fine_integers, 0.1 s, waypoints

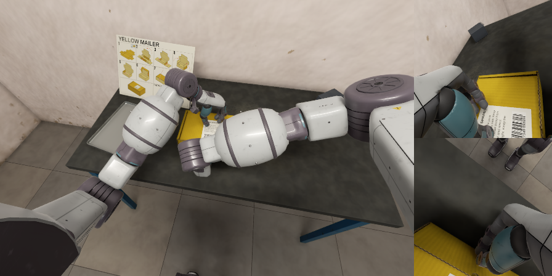R 530 95 831, 87 4 -49, -49 -1 -87, 0, tips 21 51 153, 30 66 155, 6 67 154. L 657 96 896, -2 1 -100, -62 78 2, 34, tips 22 -31 154, 30 -85 154, 5 -85 154. Base. Head 11 54. Camera 127 14 1517, 57 12 -81, 20 -98 0
52966,9473,83062,-15986,15388,-8855,0,2108,5086,15303,3003,6553,15531,607,6677,15368,65687,9557,89622,10330,-29490,-246,3428,2150,-3063,15361,3018,-8543,15446,542,-8519,15441,0,0,0,1995,9502

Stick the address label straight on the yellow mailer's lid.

53004,9524,83050,-15941,15475,-8858,0,2092,5343,15232,3015,6150,15345,579,6658,15460,66456,9600,89481,9994,-29664,-223,3489,2160,-3076,15362,3013,-8548,15461,537,-8504,15441,34,-21,-9,1993,9506
